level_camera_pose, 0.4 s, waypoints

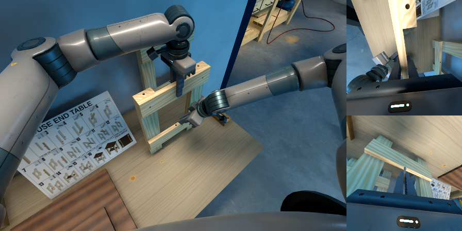R 41 674 449, -46 85 26, -50 0 -86, 6. L 13 484 460, 0 100 0, -60 0 80, 19. Base. Head -9 54. Camera 899, 0 82 58, 100 0 0
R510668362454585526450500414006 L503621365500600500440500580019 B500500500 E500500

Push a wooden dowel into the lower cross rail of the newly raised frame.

R504670365454585526451500413000 L503621365500600500440500580000
